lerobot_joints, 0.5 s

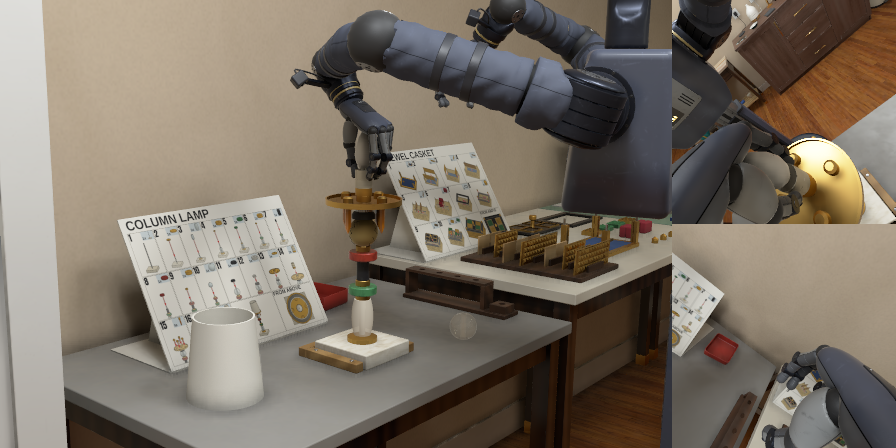R joints 122 58 -86 130 86 -99 82, 427 -215 474, 0 0 -100, 98 -22 0, 50, tips 15 14 124, 24 79 125, 6 79 125, -10 40 67, -21 39 60. L joints 109 17 -111 74 134 -112 -142, 484 120 356, 0 0 -100, 96 -29 0, 28, tips 15 -25 124, 23 -67 126, 6 -68 125, -10 -40 66, -22 -39 60. Torso joints 729. Base. Camera -208 1562 560, 45 -87 -19, -89 -46 0
{"right_j1.pos": 122.3, "right_j2.pos": 57.8, "right_j3.pos": -86.3, "right_j4.pos": 129.5, "right_j5.pos": 86.0, "right_j6.pos": -98.8, "right_j7.pos": 81.7, "right_grip.pos": 52, "right_thumb_x.pos": 15.0, "right_thumb_y.pos": 14.1, "right_thumb_z.pos": 124.0, "right_index_x.pos": 23.6, "right_index_y.pos": 79.2, "right_index_z.pos": 125.1, "right_middle_x.pos": 6.0, "right_middle_y.pos": 79.1, "right_middle_z.pos": 124.9, "right_ring_x.pos": -9.9, "right_ring_y.pos": 40.0, "right_ring_z.pos": 66.5, "right_little_x.pos": -21.3, "right_little_y.pos": 39.1, "right_little_z.pos": 60.0, "left_j1.pos": 109.4, "left_j2.pos": 17.4, "left_j3.pos": -110.7, "left_j4.pos": 74.3, "left_j5.pos": 133.8, "left_j6.pos": -112.0, "left_j7.pos": -142.4, "left_grip.pos": 29, "left_thumb_x.pos": 15.3, "left_thumb_y.pos": -24.6, "left_thumb_z.pos": 124.1, "left_index_x.pos": 23.4, "left_index_y.pos": -66.9, "left_index_z.pos": 125.5, "left_middle_x.pos": 6.3, "left_middle_y.pos": -67.6, "left_middle_z.pos": 125.0, "left_ring_x.pos": -9.9, "left_ring_y.pos": -40.1, "left_ring_z.pos": 66.4, "left_little_x.pos": -21.7, "left_little_y.pos": -38.9, "left_little_z.pos": 60.0, "t1.pos": 728.8, "forward.pos": 0.0, "left.pos": 0.0, "turn_left.pos": 0.0}

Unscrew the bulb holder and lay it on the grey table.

{"right_j1.pos": 122.3, "right_j2.pos": 57.8, "right_j3.pos": -86.3, "right_j4.pos": 129.5, "right_j5.pos": 86.0, "right_j6.pos": -98.8, "right_j7.pos": 81.7, "right_grip.pos": 52, "right_thumb_x.pos": 15.1, "right_thumb_y.pos": 13.8, "right_thumb_z.pos": 124.0, "right_index_x.pos": 23.6, "right_index_y.pos": 78.9, "right_index_z.pos": 124.9, "right_middle_x.pos": 6.0, "right_middle_y.pos": 79.3, "right_middle_z.pos": 124.9, "right_ring_x.pos": -9.8, "right_ring_y.pos": 40.7, "right_ring_z.pos": 65.9, "right_little_x.pos": -21.5, "right_little_y.pos": 39.2, "right_little_z.pos": 59.5, "left_j1.pos": 109.4, "left_j2.pos": 17.4, "left_j3.pos": -110.7, "left_j4.pos": 74.2, "left_j5.pos": 133.8, "left_j6.pos": -112.0, "left_j7.pos": -142.3, "left_grip.pos": 9, "left_thumb_x.pos": 16.2, "left_thumb_y.pos": -40.0, "left_thumb_z.pos": 120.0, "left_index_x.pos": 22.2, "left_index_y.pos": -56.3, "left_index_z.pos": 123.4, "left_middle_x.pos": 6.3, "left_middle_y.pos": -57.6, "left_middle_z.pos": 122.3, "left_ring_x.pos": -9.9, "left_ring_y.pos": -40.1, "left_ring_z.pos": 63.9, "left_little_x.pos": -20.7, "left_little_y.pos": -38.9, "left_little_z.pos": 57.0, "t1.pos": 728.8, "forward.pos": 0.0, "left.pos": 0.0, "turn_left.pos": 0.0}
